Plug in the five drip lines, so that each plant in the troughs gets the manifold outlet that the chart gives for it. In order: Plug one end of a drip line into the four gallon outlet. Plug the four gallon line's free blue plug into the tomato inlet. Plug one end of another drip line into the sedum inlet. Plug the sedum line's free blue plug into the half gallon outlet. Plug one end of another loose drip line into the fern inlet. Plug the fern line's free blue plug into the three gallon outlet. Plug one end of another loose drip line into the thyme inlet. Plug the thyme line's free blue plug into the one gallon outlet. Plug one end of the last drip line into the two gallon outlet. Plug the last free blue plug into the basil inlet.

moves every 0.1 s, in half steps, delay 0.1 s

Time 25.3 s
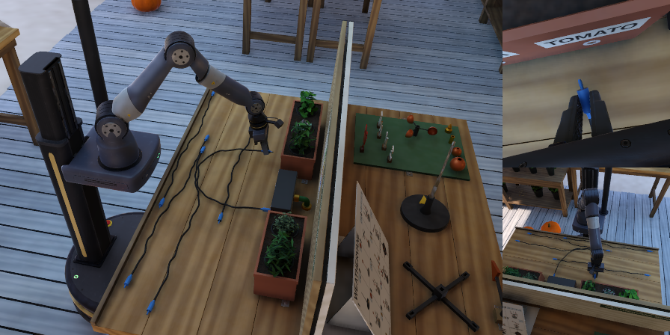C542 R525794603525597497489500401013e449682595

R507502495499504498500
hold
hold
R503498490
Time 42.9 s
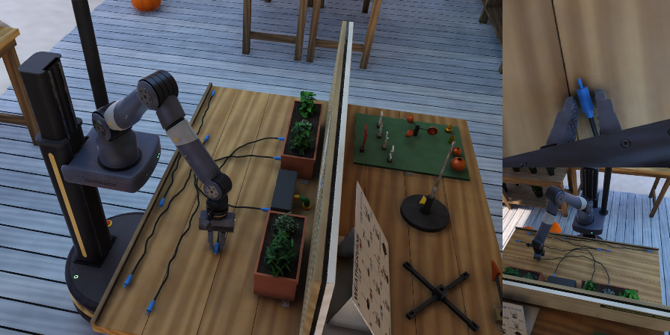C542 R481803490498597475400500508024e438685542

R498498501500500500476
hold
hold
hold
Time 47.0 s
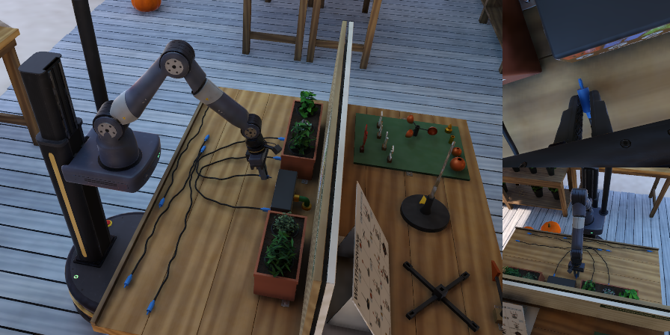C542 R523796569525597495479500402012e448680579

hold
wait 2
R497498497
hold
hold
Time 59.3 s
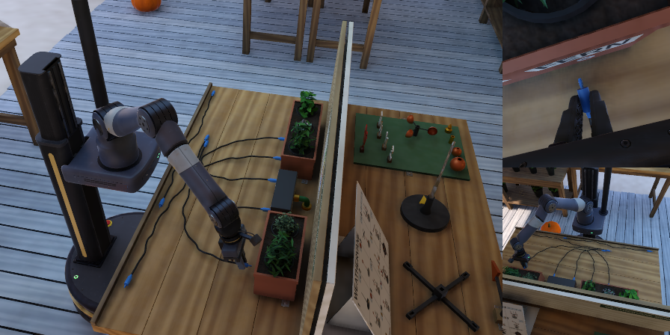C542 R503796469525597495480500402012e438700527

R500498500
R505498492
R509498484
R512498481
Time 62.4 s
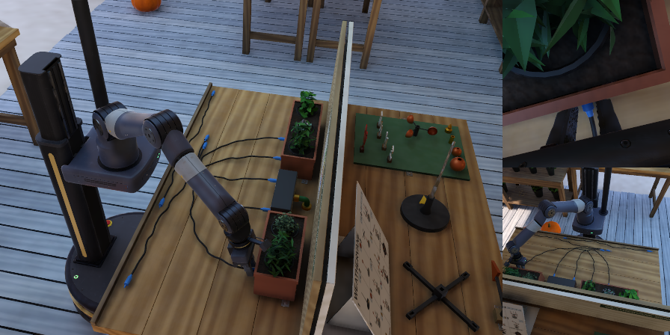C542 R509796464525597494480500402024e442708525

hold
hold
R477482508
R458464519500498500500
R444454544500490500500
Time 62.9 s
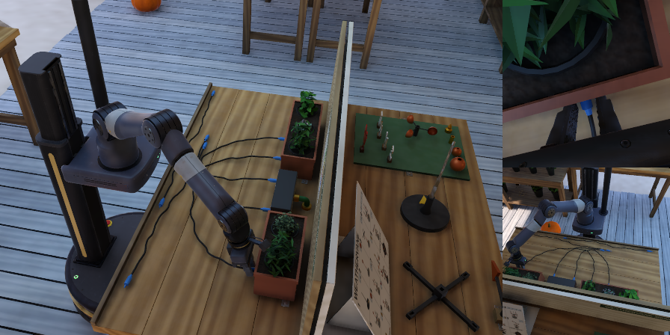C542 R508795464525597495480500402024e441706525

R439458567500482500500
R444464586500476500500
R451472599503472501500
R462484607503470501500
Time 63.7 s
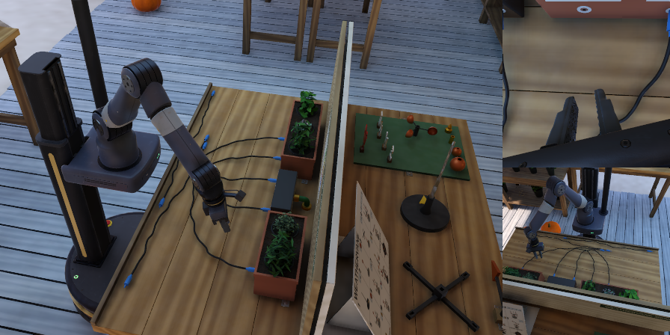C542 R489784500526597503515499401024e427676545

R476500611502470499500
R474500611500470500500
R474500611500470500500
R474500609501470502500
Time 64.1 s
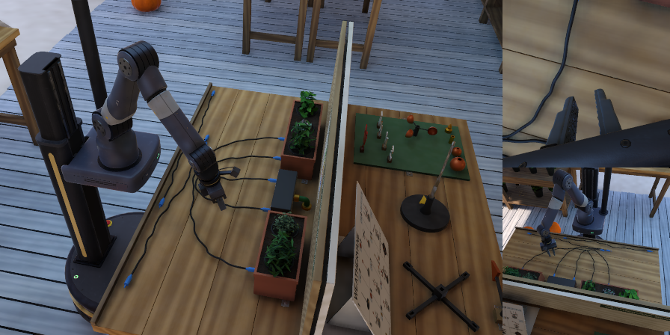C542 R484785521525597508534500406024e423668556

R474500609503470501500
R474500611502468499500
R476500611502470499500
R474500609500470500500
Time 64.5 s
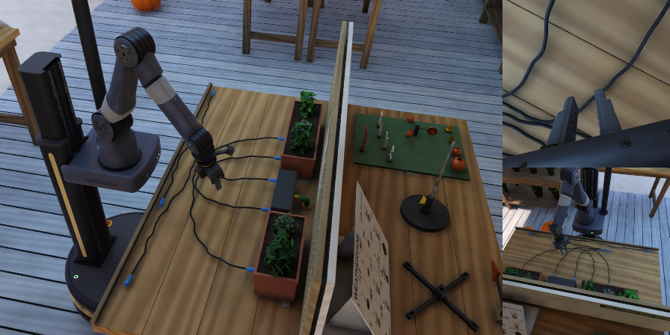C542 R479785545522597514554500416024e419664566

R475500607500470500500
R474500609502470499500
R474500609503470501500
R476502609501470502500
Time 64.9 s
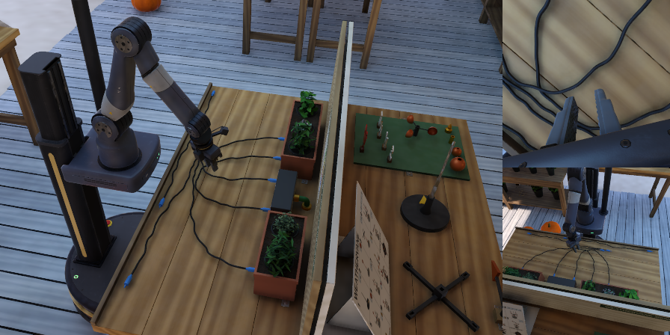C542 R474785569518597518572499430024e416661576

R476504611500470500500
R476504609502470499500
R475508607502470499500
R476514604503470501500
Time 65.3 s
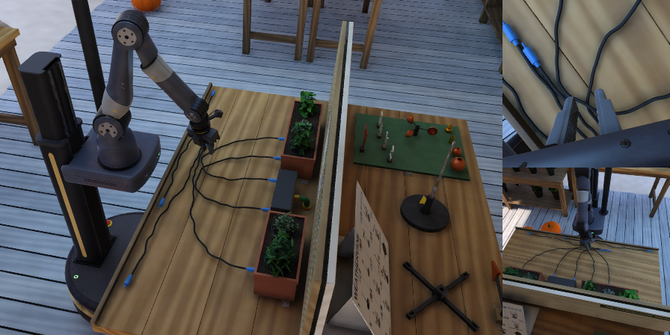C542 R468786596513597522587499450024e414659585

R477520595503470501500
R482522574502472499500
R489522551502478499500
R495512527502488499500
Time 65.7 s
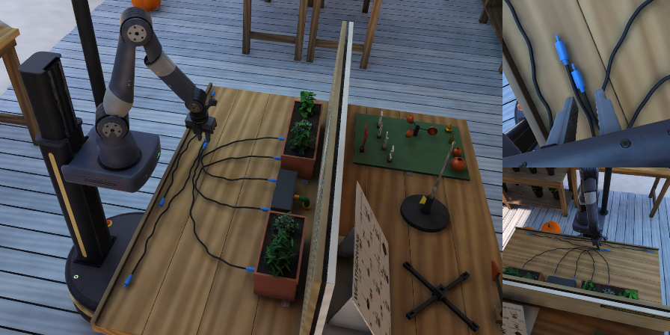C542 R463790616508597524596500471024e417661593

hold
hold
R499500498501500502500
hold
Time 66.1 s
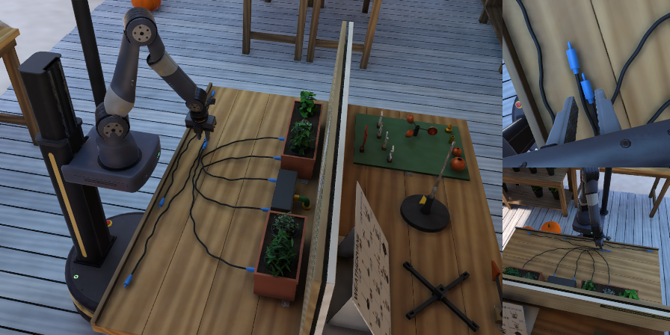C542 R463792620507597525597500476024e419662595

R499500498500500500500
R499502498500500500495
R501520502
R502540506
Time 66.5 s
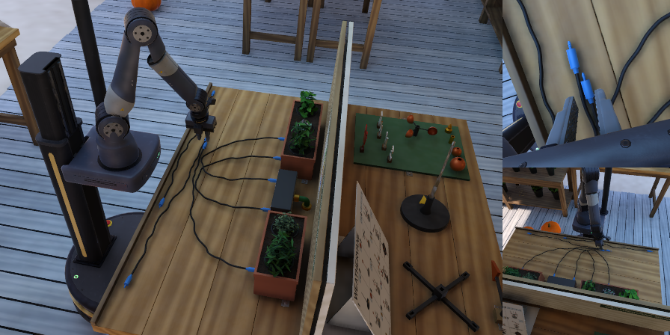C542 R462792620506597525597500476023e420662595

R502542506
R501534502
R506518498
R511506496
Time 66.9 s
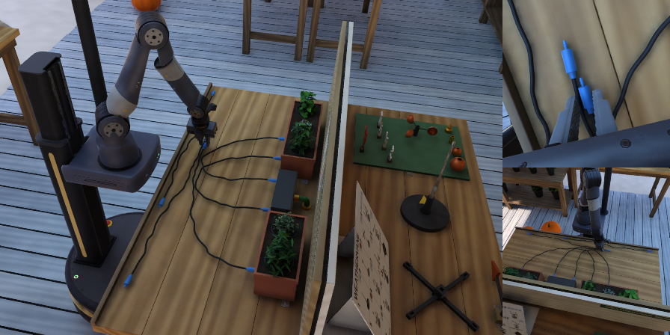C542 R463800621506597525597500476019e428666598

R515498495
R512500493
R507502495
R502504499
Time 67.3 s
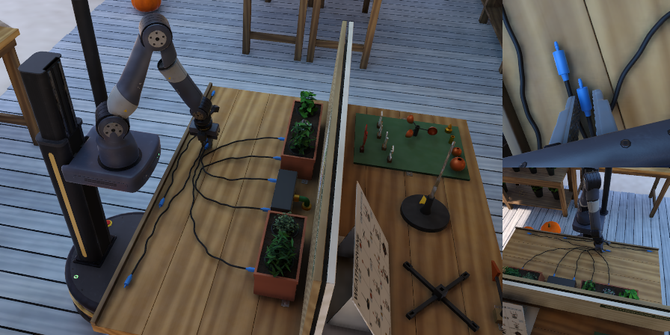C542 R466801620506597525597500476019e430667597

R500506500
R500506500
R500506500
R497506499499500498481
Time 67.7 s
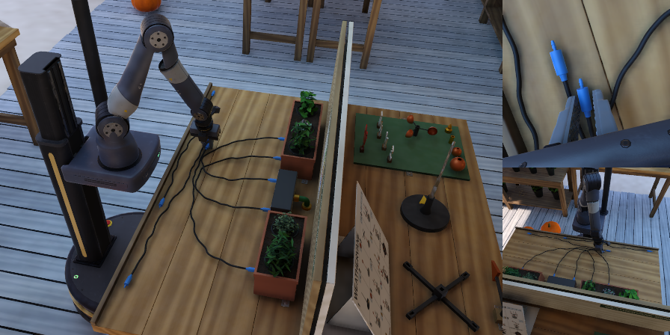C542 R466802620506597525597501476020e431668597

hold
R500506500
R504506499
hold
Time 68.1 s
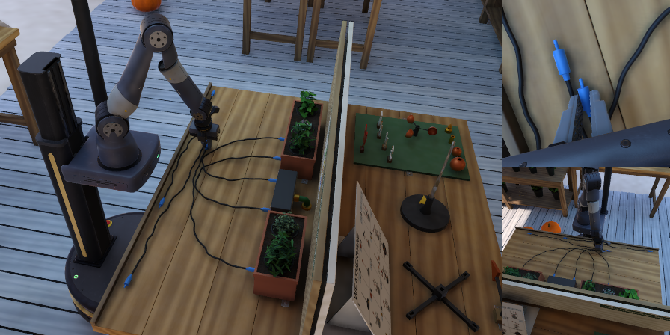C542 R466802620505597525597501476013e431668597

hold
R508482493
R512456485499502498500
R516444469500512500500
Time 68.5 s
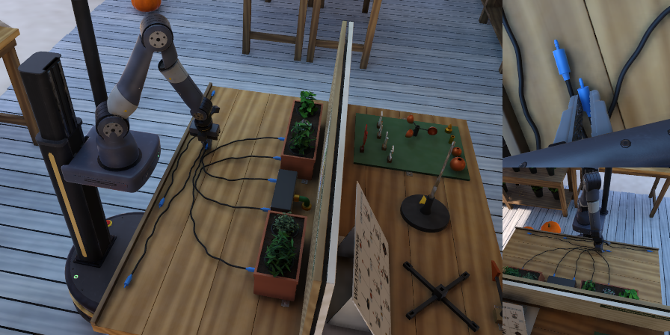C542 R466801620506597525597500476013e430667597

R525446451500524500500
R533460437500532500500
R536474429500536500500
R539484424500538500500
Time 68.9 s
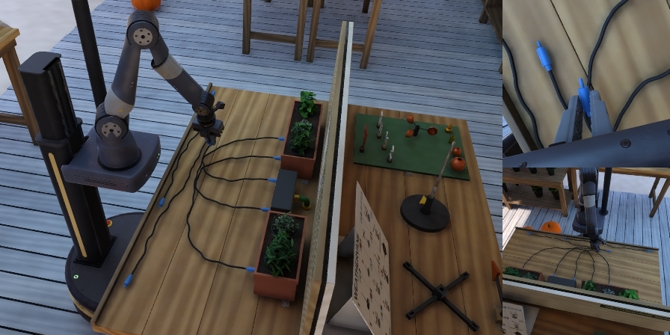C542 R471791612509597524594500465013e421662590

R539492424499540498500
R539498426499540498500
R539500424498538501500
R539502424498538501500
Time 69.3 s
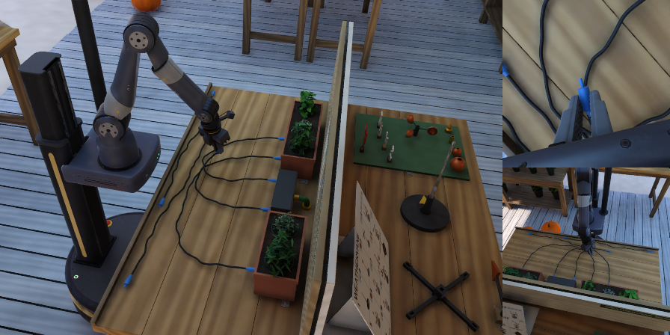C542 R480788594517596521577500436013e422663584

R539502424499538498500
R539502424499538498500
R538500422498538501500
R539502424498538501500
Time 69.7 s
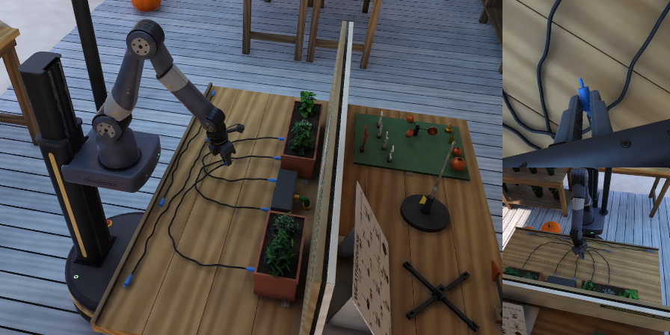C542 R489788578522596515556500417013e426665578

R539502424500538500500
R541504426500540500500
R544506427499540498500
R545508431497538499500
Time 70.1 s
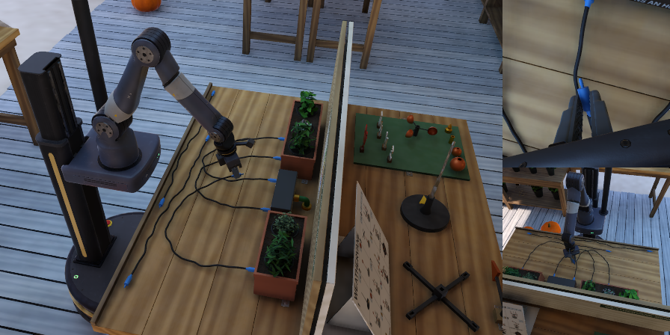C542 R498789561524597508529501404013e431668572

R548510432498538501500
R552514439500538500500
R555518446499538498500
R551518460499534498500
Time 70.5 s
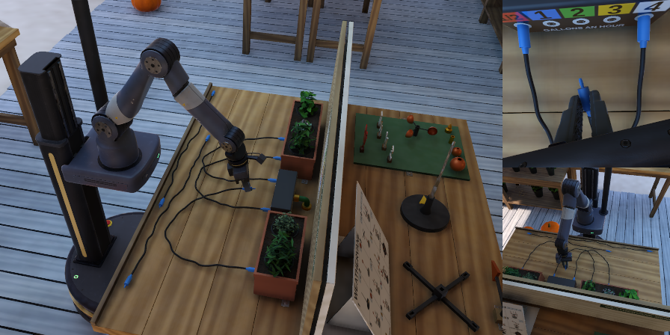C542 R508791547525597501501500400013e438674566

R541516477500528500500
R522508490500518500500
hold
R498498501499500498500
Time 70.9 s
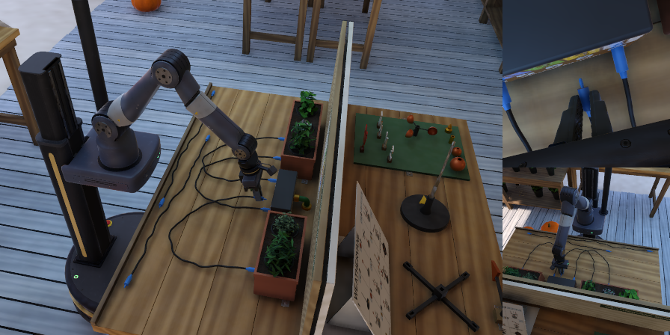C542 R517795541525597495480500402013e445680564

hold
hold
R505496490
R510496481
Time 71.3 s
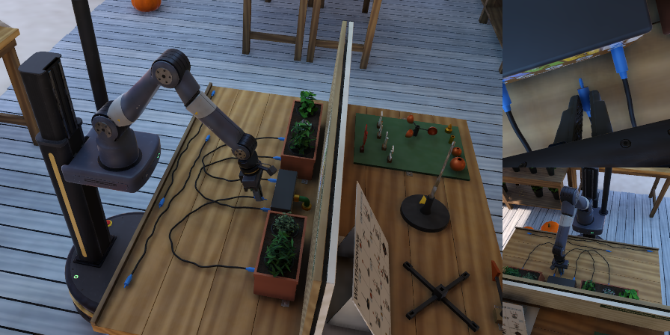C542 R517795541525597495480500402013e445680564

R512498481
R514498484
R514498491
R515498495
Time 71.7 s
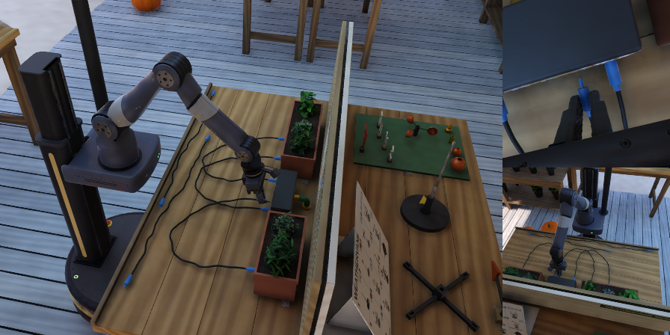C542 R520795537525597495480500402013e446682562

R516500496499500498500
R518498496
R523498494498500494500
R530498494
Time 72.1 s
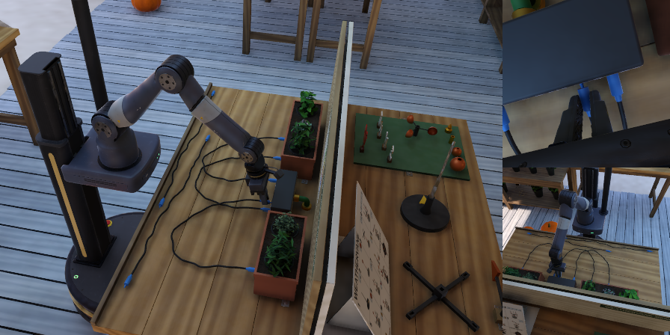C542 R523795536525597495480500402013e448684562

R530496494497500492500
R533496492498500490500
R533496492
hold
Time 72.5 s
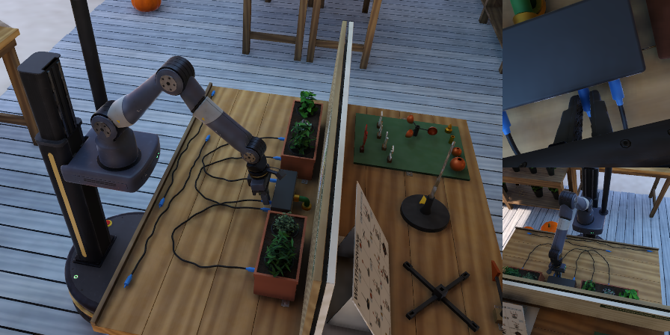C542 R524795536524597495480500402013e449686562

hold
hold
R509496497498500494500
R497498499499500496500
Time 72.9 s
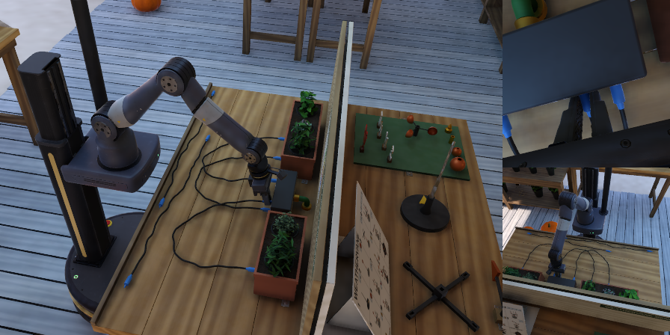C542 R525795536525597496480500402013e449686562

R494498500499500498500
hold
hold
R496498499500500500512
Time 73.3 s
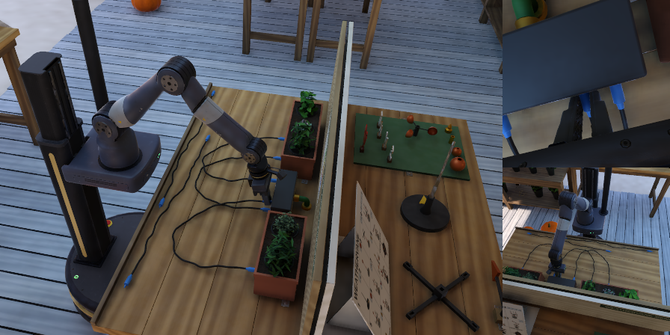C542 R525795536525597495480500402013e449685562

hold
hold
hold
hold
